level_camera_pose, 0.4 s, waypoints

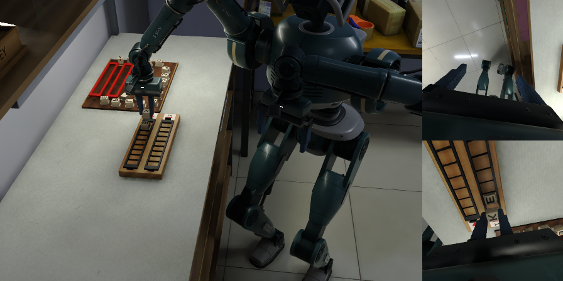R -224 890 1292, -1 100 -1, -99 -1 13, 24. L 165 721 924, 0 100 0, -79 0 62, 110. Base. Camera 1790, -1 62 79, 100 1 0
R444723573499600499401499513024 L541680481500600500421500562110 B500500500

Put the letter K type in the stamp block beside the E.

R444725572499600500401499513012
